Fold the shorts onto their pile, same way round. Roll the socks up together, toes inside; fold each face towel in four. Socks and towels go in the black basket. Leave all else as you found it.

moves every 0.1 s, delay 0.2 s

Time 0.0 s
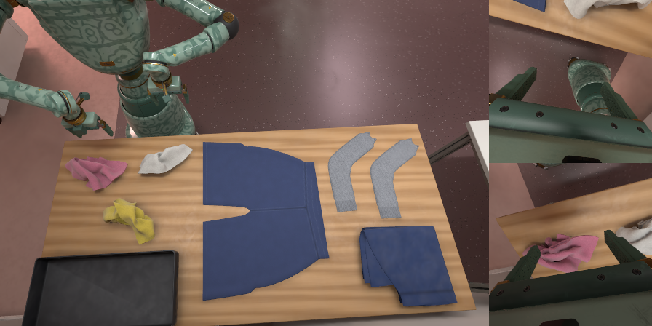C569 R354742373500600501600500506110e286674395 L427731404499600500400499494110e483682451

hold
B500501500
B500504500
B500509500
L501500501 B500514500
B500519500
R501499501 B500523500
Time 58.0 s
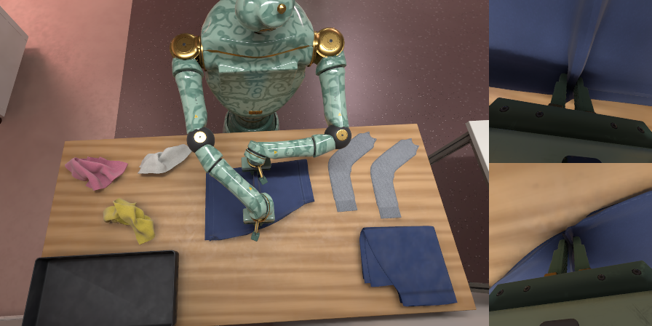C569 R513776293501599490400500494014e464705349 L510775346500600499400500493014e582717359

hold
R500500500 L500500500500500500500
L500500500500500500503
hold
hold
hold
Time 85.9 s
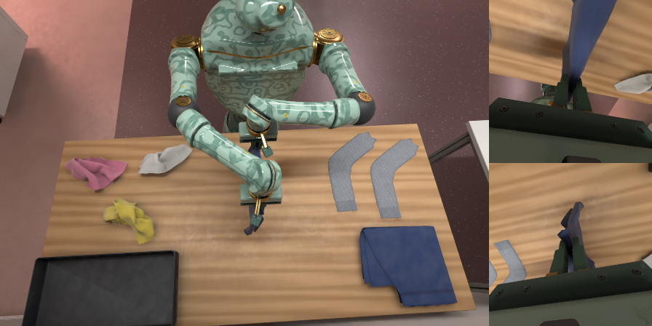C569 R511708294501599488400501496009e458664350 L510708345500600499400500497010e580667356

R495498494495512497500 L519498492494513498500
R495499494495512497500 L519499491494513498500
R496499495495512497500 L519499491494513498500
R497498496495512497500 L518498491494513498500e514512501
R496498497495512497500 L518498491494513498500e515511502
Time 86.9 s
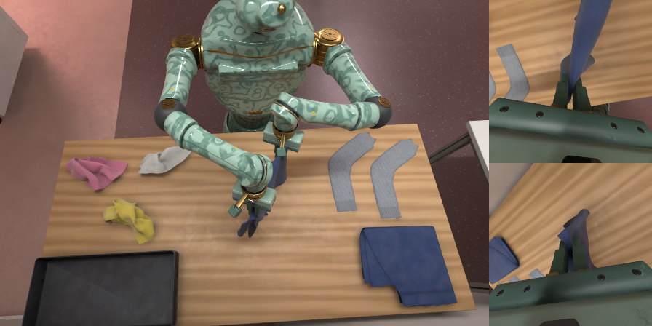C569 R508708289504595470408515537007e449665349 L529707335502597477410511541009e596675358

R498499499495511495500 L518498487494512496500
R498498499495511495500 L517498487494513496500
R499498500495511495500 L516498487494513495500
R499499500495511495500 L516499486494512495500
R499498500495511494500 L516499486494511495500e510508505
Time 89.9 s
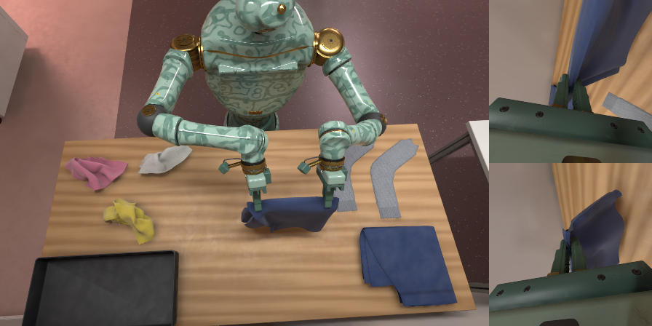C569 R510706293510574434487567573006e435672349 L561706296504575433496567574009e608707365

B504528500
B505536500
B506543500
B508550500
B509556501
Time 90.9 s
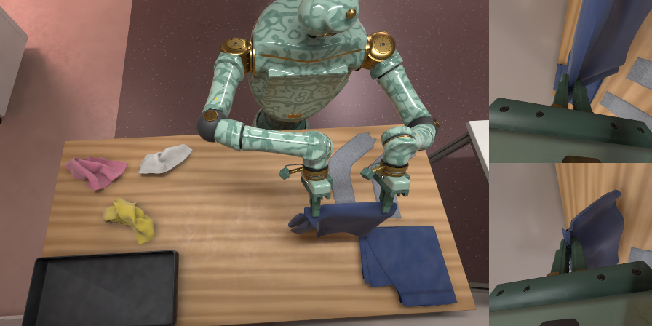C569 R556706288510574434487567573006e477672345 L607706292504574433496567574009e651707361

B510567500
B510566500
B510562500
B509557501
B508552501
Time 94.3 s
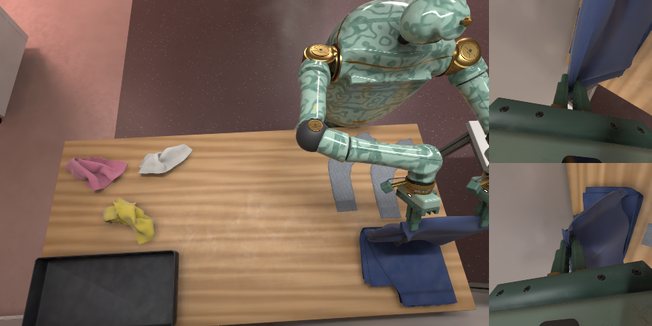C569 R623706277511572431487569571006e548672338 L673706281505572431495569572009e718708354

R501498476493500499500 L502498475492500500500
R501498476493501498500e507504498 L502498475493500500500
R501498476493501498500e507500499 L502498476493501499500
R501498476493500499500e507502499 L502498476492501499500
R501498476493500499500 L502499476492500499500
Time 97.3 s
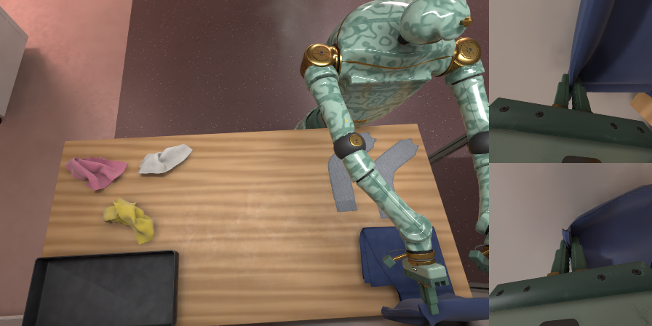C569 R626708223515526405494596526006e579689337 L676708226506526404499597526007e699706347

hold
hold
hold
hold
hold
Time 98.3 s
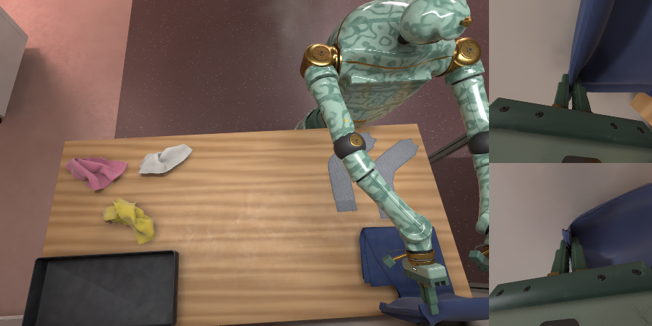C569 R626708223515526405494596526006e579689337 L676708226506526404499597526007e699706347

hold
hold
hold
hold
hold
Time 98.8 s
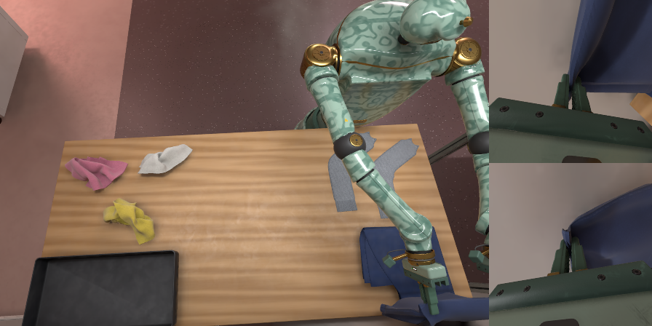C569 R626708223515526405494596526006e579689337 L676708226506526404499597526007e699706347

hold
hold
hold
hold
hold
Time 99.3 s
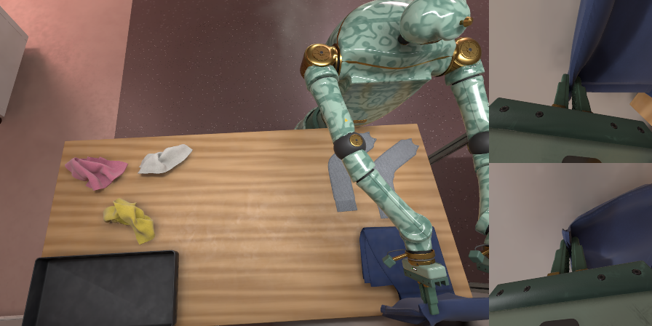C569 R626708223515526405494596526006e579689337 L676708226506526404499597526007e699706347

hold
hold
hold
hold
hold
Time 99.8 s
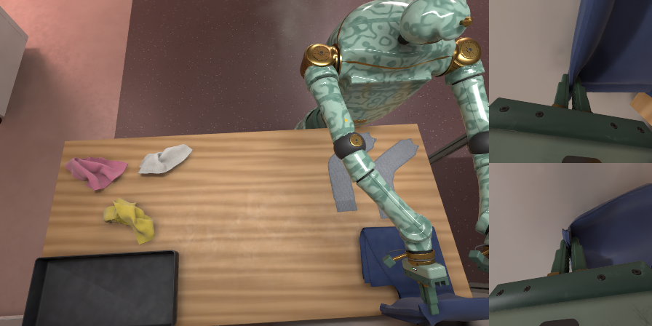C569 R626708223515526405494596526006e579689337 L676708226506526404499597526007e699706347

hold
hold
hold
hold
hold
hold
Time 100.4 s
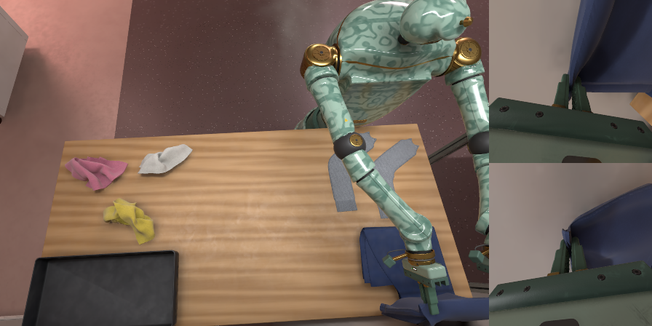C569 R626708223515526405494596526006e579689337 L676708226506526404499597526007e699706347

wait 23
R499503504501500500500 L501503503501500500500
R499507507502500500500 L500508507502500500500
R498512511503500501500 L500512511503500500500
R498515513504500501500 L500515514504500501500
R498517515505500501500 L500517515506500501500
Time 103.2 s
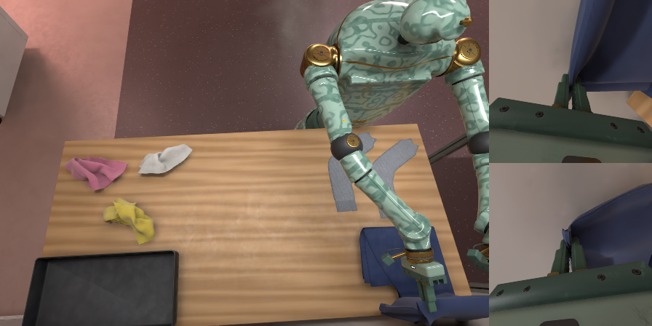C569 R626711225515529405494596528006e577689337 L676711228506528404499596528007e700707347

R498517516506500501500 L500517516507500500500
R498516516507501501500 L499516516507500500500
R498516517508500501500 L499517517507500500500
R499515518508500501500 L500515518508499500500
R499514519508500501500 L500515519508499500500
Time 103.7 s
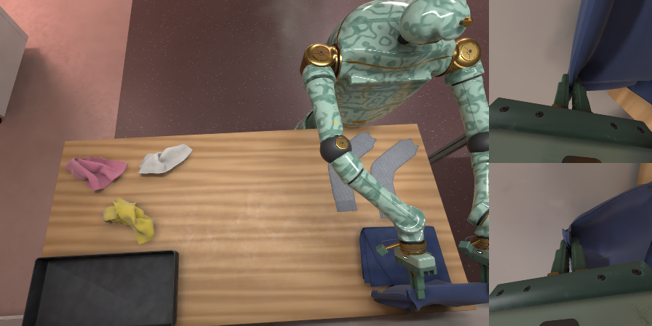C569 R626720233514539409492592538006e569690335 L676720236505539408498592539007e705713350

R498512519508500501500 L499513519507500500500
R498512520507500501500e490494499 L499513520507500500500
R498513520507500501500 L499513519507500501500
R499514520507500501500 L499514519508500501500
R499515519508500501500 L499515519508500500500
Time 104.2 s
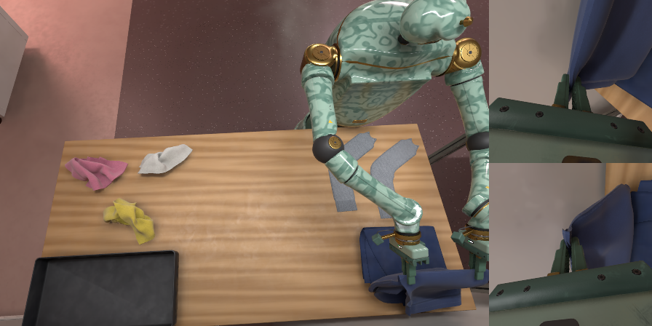C569 R625728242513551415490586550006e563689335 L675727246505551414497586551007e708717353

R499515518508500501500 L499515519507500500500
R498515518507500501500 L499516519507500500500
R498515518507500501500 L500515518507500500500
R499515518506500501500 L499516518507500500500
R499515517506500501500 L499516517506499500500
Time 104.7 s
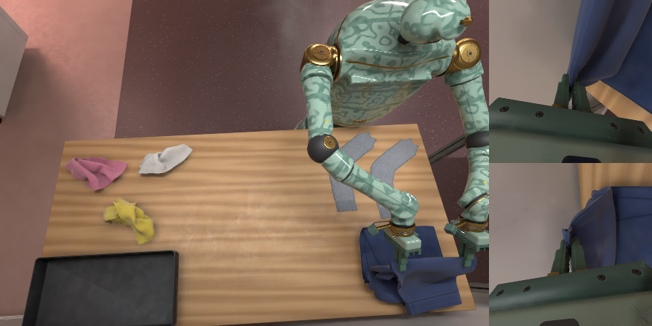C569 R624736252512562422489579561006e559688335 L675736255504561421497579561007e711721356

R499516517505500501500 L499516517506499500500
R499516517505500501500 L499516517506500501500
R499515517505500501500 L500516517505500500500
R499515516505500501500e498500500 L500516517505500500500
R499516516505500501500 L499516517505500500500
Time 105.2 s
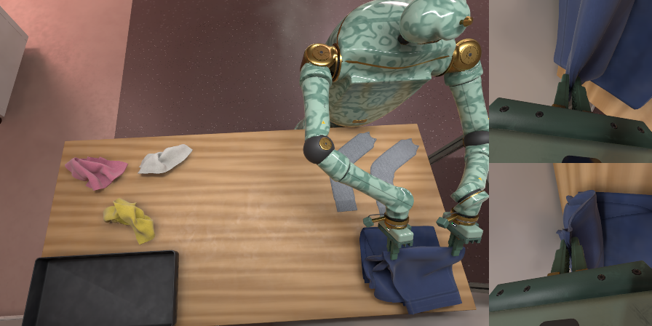C569 R624745261511569428488572568006e556690335 L674744264504569428496572569007e713725360

R499515516505500500500 L499516516505500500500e506504505
R499516516505500500500 L499516516505500500500
R499516515504500501500 L499516515505500500500
R499517516504500501500 L499517516505500501500
R498516515504500501500 L499515515504500501500
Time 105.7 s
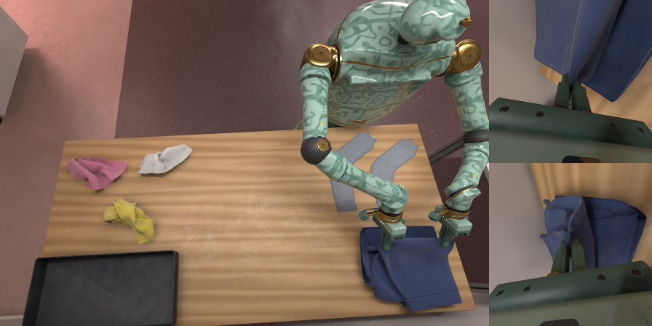C569 R623753269510575435487566574006e555692335 L674753272504575434496566575007e716729363

R499512512504500500500 L500512512503500500500
R500508509 L500508508
L500505505502500500500
L500501502501500500500
hold
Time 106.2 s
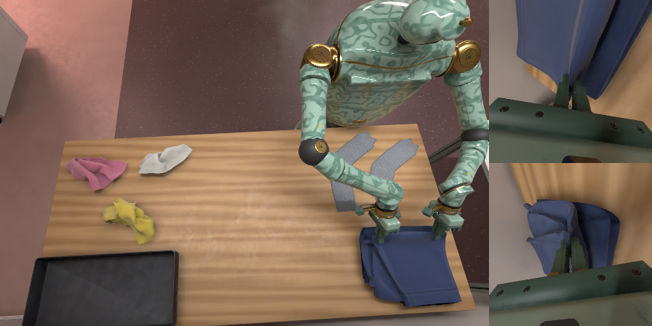C569 R623760275510578439487562577006e554695336 L673760278504578438495562578007e718732367

hold
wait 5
R500500504 L500500504499500500500
R500501506499500500500 L500501506
R500501507498500500500 L500501507498500500500
R500501507498500500500 L500501507498500500500
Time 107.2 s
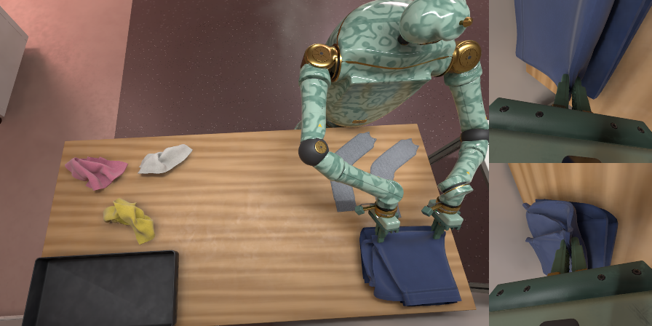C569 R623760276510578439487562577006e553695336 L673760279503578437495563578007e718732367

hold
hold
hold
L500499501
R500499501499500500505 L500499501500500499504
hold
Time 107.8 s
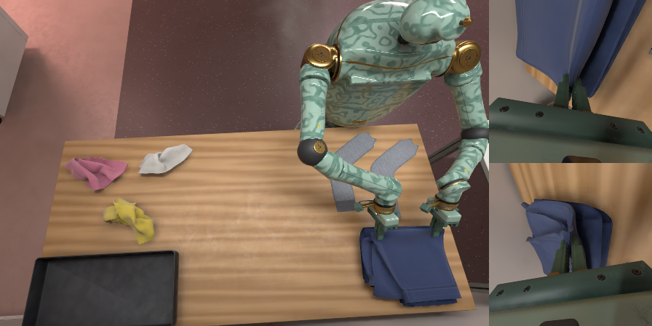C569 R623761278510577437487564576006e553696336 L673761281503577436495564577007e719733369

R499499501500500500519 L500499501500500500519
R499498501 L500498501
R500497502500500500511 L500498502500500500511
R500496505 L500496505
R499495508500500500503 L499494509500500500503
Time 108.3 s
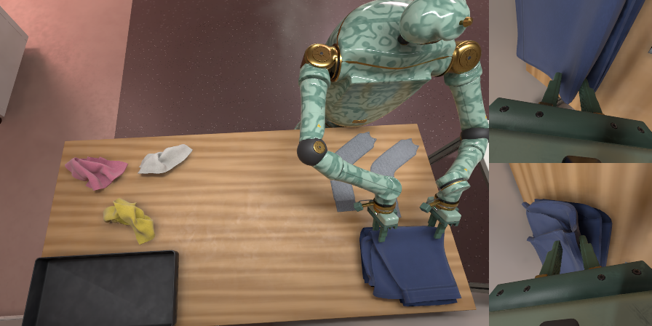C569 R623760278510577436487564575041e552695336 L673761281504577436496564576041e719733369

R499492515e496490500 L498491515
R499489522500500500503e495486500 L498490521500500500503
R499488524501500500500 L499489523501500500500
R499490523503500500504 L499490523503500500503
R499490520503501501500 L498490521503500500500
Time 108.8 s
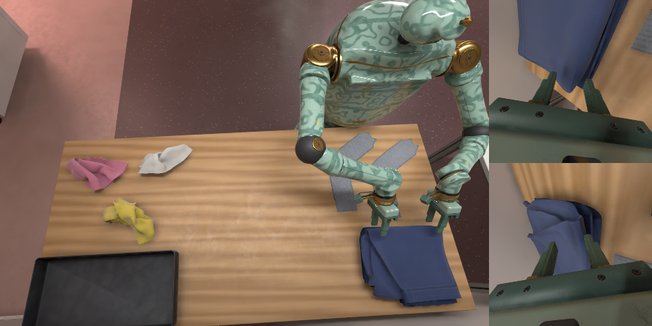C569 R622757286510576436487564575047e550691336 L673757289504576436496564576048e722733372

R499489520504500501503 L498489519504500500504
R499486519505500501500 L499487519505500500500
R499485518507500501504 L499485518507500500504
R499483516507500501500 L499483516507500500500
R499482514507500501500 L499481514507500501500
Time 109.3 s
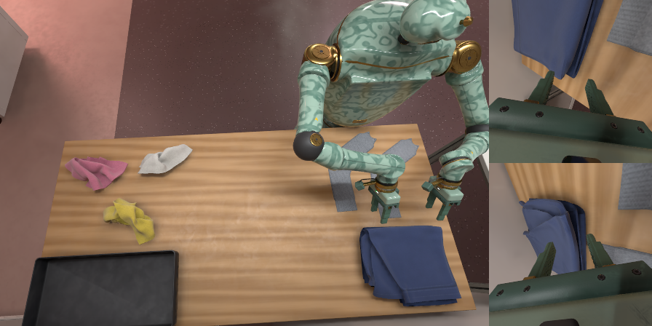C569 R622751295509580441486560579054e548686336 L672751298503580440495560580055e725732373

R499484511505500501500 L499484511506499501500
R500489508504500501500 L499488507505499500500
R500494503 L499494503
R500498501
L500500501
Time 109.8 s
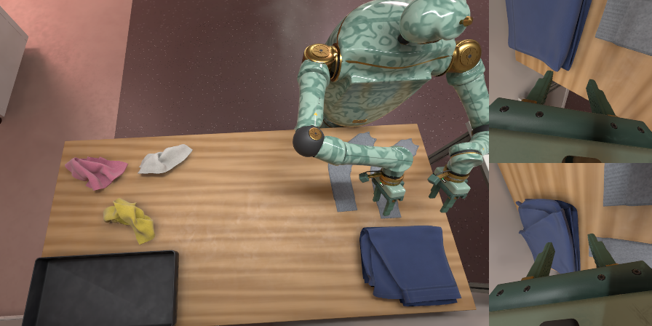C569 R621743302507586450485550585058e547680337 L672743305503586449495551586059e725727369

hold
B500500501
B497499508
B492496520
B486493534
B481490548
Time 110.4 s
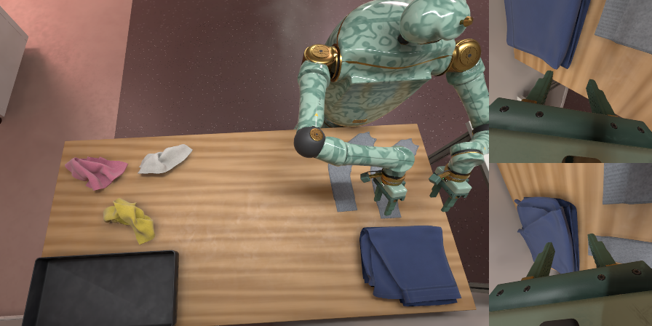C569 R623743303508587451484550585058e547680337 L674743306504587450493550586059e726726370

B477488559
B474486567
B472484572
B471484574
B471484573
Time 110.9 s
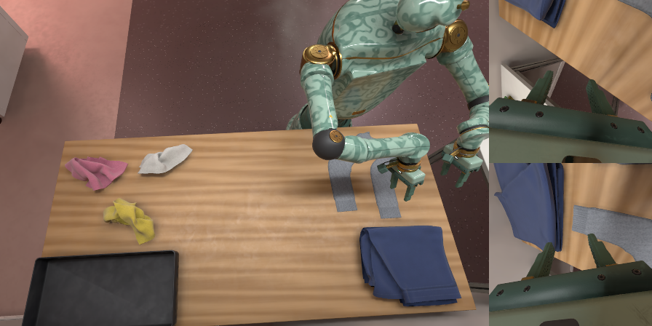C569 R643743317518587453467550580058e561680335 L692743331514587452476550583059e730726400

B473485569
B476487562
B479489552
B484492539
B490495525
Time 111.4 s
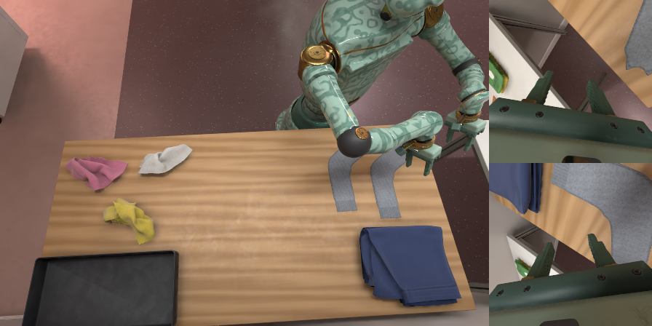C569 R663743339529587459448550569058e579680336 L706743365526586457456550574059e726726443

B496498511
hold
hold
hold
hold
